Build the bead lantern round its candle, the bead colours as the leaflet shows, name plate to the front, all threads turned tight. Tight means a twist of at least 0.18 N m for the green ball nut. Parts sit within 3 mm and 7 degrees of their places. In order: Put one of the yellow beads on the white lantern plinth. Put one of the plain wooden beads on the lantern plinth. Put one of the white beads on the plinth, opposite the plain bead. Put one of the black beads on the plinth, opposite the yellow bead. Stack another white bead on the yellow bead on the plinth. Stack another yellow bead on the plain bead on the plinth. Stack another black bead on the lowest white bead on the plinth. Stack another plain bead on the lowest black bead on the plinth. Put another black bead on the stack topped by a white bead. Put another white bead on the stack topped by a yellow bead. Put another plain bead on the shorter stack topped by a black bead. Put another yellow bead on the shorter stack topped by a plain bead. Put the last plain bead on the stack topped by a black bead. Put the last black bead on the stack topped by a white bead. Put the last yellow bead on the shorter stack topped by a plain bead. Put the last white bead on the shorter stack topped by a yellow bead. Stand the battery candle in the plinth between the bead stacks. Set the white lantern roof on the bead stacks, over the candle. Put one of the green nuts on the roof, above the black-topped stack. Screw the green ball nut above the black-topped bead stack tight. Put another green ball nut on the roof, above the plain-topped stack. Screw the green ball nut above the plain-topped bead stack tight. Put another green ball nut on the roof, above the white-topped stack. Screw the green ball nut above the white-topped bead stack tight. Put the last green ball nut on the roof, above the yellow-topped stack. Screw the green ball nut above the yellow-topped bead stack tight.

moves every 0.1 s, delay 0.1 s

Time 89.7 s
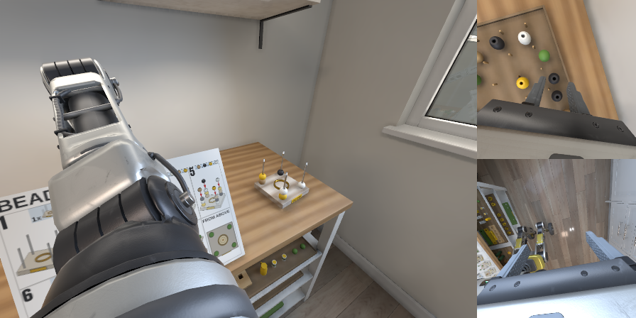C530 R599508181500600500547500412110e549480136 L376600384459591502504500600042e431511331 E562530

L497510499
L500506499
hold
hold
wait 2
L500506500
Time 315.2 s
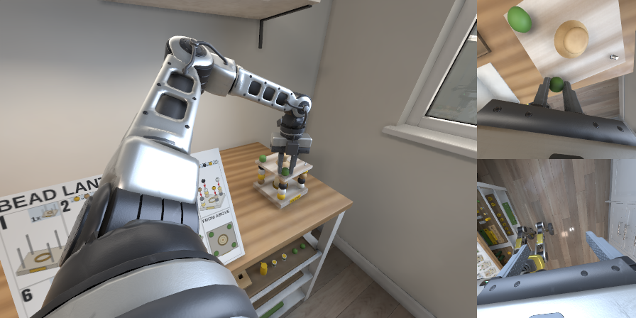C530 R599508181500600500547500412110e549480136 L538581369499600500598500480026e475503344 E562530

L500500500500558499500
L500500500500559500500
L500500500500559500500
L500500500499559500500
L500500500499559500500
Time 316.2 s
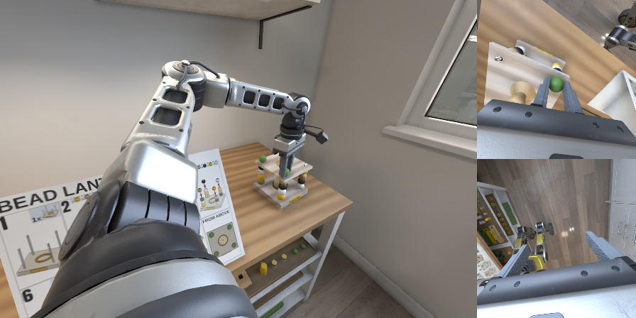C530 R599509181500600500547500412110e549480136 L538582369500600500424500435026e471513348 E562530

L500500501500558500500e499507502
L500500501500558500500
L500500501500549500500
L500500501500536500500
L500500501500521500500
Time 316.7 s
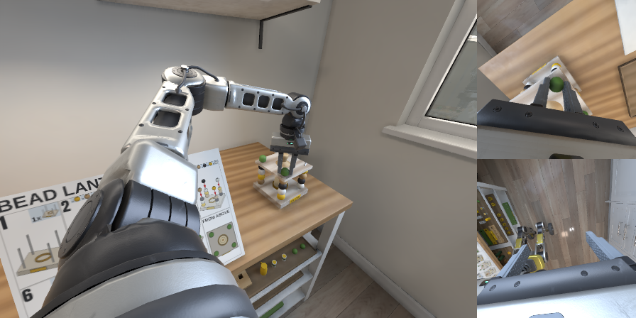C530 R599508181500600500547500412110e549480136 L538582369500600500405500530026e470515348 E562530

hold
hold
L500500501500500500510
hold
hold
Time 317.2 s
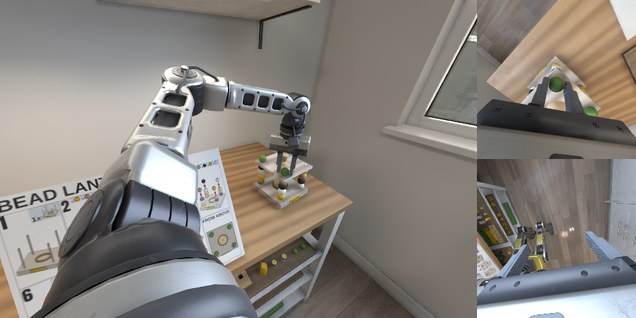C530 R599508181500600500547500412110e549480136 L538582369500600500409500542036e470515348 E562530

L501500499
L501500499500498500500
L500500500500479500500
L500500500500456500500e500500500
L500500500501444500500
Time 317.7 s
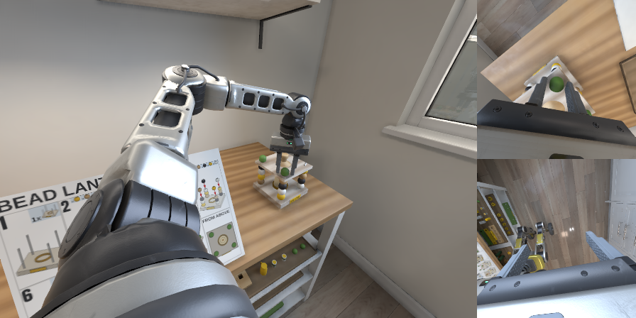C530 R599508181500600500547500412110e549480136 L538582369500600499402500520036e470515348 E562530

L499501500500442500500
L500500500500442500500
L500500500500441500500
L500500500500441500500e502496499
L500500500500442500500
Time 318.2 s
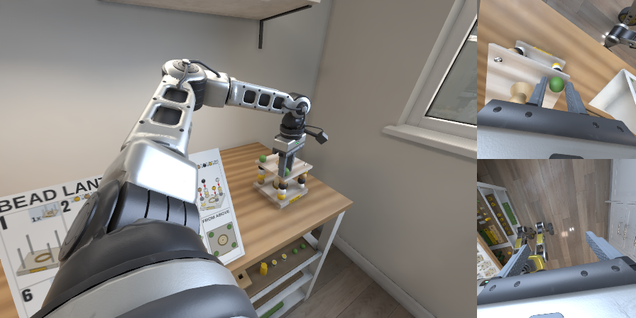C530 R599508181500600500547500412110e549480136 L538582369500600500439500421036e471512347 E562530

L500500500500441500500
L500499500500441500500
L500500500500442501500e503495498
L501500500500442500500
L500500500500441500500
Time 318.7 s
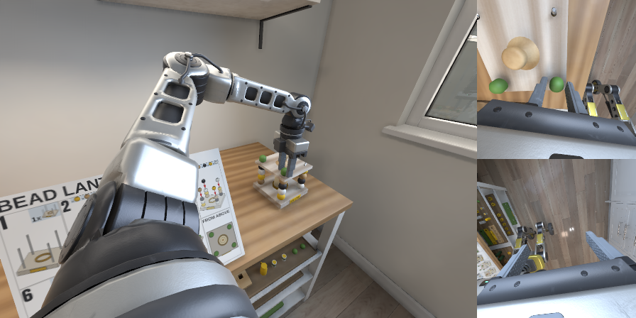C530 R599508181500600500547500412110e549480136 L538582369500600499544500410036e472509346 E562530

L500500500500441501500
L500500500501442501500e504492497
L500500500501442500500
L500500500500441500500
L500500500500441500500
